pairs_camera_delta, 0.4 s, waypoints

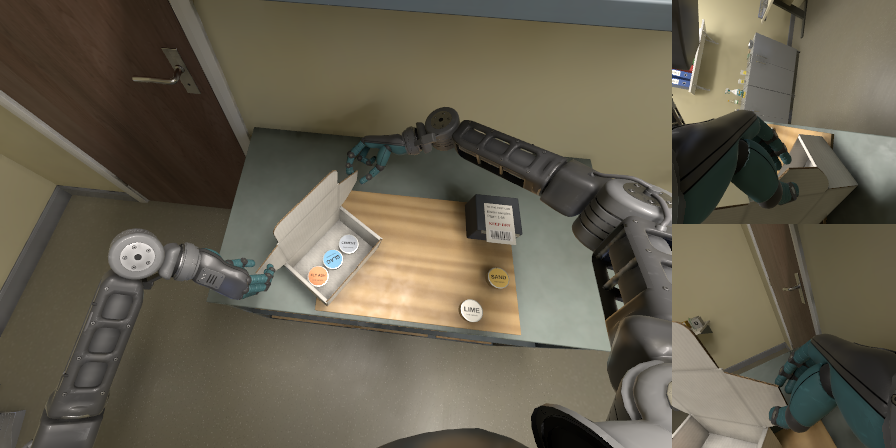R 54 -125 728, -53 77 36, -75 -62 22, 25, tips 15 27 124, 24 67 125, 6 66 125, -10 40 66. L -169 98 616, 38 -12 92, -75 -62 23, 25, tips 15 -27 124, 21 -67 126, 4 -67 125, -12 -67 122. Base. Camera 816, 0 -37 -93

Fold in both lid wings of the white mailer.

R: position x=-8 y=+10 z=+5 grip=+1 thumb thumb_x=+0 thumb_y=+0 thumb_z=-1 index index_x=+0 index_y=+0 index_z=+1 middle middle_x=+0 middle_y=+1 middle_z=+0 ring ring_x=+0 ring_y=+0 ring_z=+0 | L: position x=+6 y=-1 z=+14 rotation rx=+0.1 ry=+0.0 rz=+0.0 grip=-1 thumb thumb_x=+0 thumb_y=+0 thumb_z=+0 middle middle_x=+0 middle_y=+0 middle_z=-1 ring ring_x=+0 ring_y=+0 ring_z=+0 | base forward=+0 left=+0 turn_left=+0.0
